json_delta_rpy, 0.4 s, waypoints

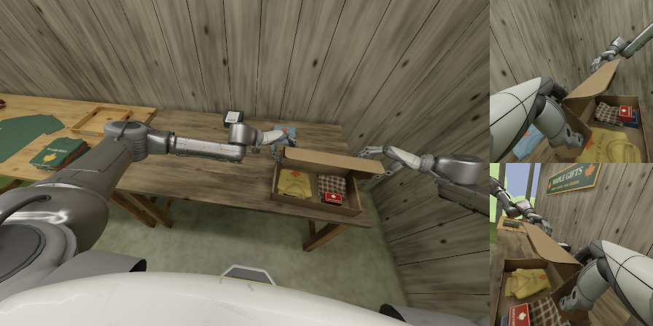R 587 -407 216, 4 54 -84, 69 60 41, 67, tips 12 9 135, 25 93 136, 7 92 135, -12 92 132. L 611 -97 215, -5 -54 -84, -59 69 -42, 64, tips 12 -11 134, 25 -92 135, 6 -91 135, -11 -88 132. Base. Head 9 52. Camera 131 9 735, 61 9 -79, 15 -99 0

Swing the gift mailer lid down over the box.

{"right": {"position": {"x": -8.2, "y": 0.8, "z": -8.0}, "rotation": {"roll": 0.9, "pitch": -2.2, "yaw": 0.9}, "grip": 0.26, "thumb": {"thumb_x": 1.1, "thumb_y": 20.4, "thumb_z": -2.7}, "index": {"index_x": -1.0, "index_y": -16.8, "index_z": -1.5}, "middle": {"middle_x": 0.0, "middle_y": -12.2, "middle_z": -1.1}, "ring": {"ring_x": 0.0, "ring_y": -6.6, "ring_z": 0.0}}, "left": {"position": {"x": -8.2, "y": 0.8, "z": -8.0}, "rotation": {"roll": -1.4, "pitch": -2.2, "yaw": -0.9}, "grip": 0.65, "thumb": {"thumb_x": 0.1, "thumb_y": 2.6, "thumb_z": 0.0}, "index": {"index_x": 0.1, "index_y": -1.0, "index_z": 0.0}, "middle": {"middle_x": 0.0, "middle_y": -1.5, "middle_z": 0.0}, "ring": {"ring_x": 0.0, "ring_y": -2.5, "ring_z": 0.0}}, "base": {"forward": -0.2, "left": -0.3, "turn_left": 0.0}}
